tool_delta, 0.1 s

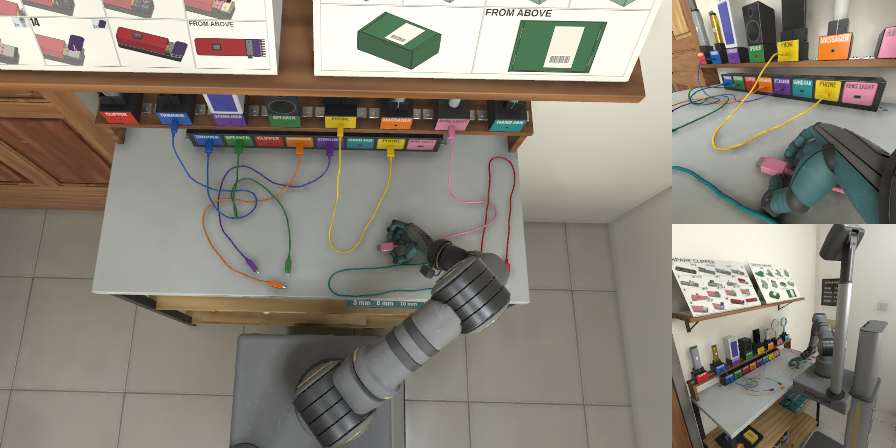R 114 1145 299, -72 69 -12, -16 0 99, 17, tips 14 18 90, 14 60 91, 6 36 62. Base. Camera 1145, 0 96 29, 100 0 0

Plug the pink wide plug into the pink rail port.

R499499502500500500499t499502500i500499501m500500500 B500500500
